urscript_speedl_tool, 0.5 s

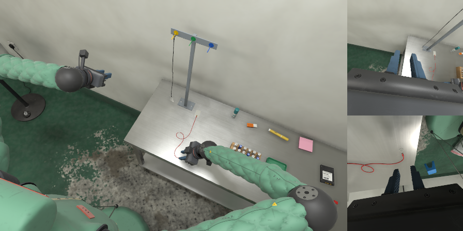R 73 1166 397, -54 83 16, -28 0 -96, 26. L -272 763 616, 32 67 67, 90 0 -43, 26. Camera 1235, 2 88 48, 100 -2 0

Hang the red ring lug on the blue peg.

speedl(in_tool([0.005, 0.000, 0.029, 0.00, 0.00, 0.00]), a=5) # right
rq_move(194) # right
speedl(in_tool([0.000, 0.000, 0.000, 0.00, 0.00, 0.00]), a=5) # left
rq_move(195) # left
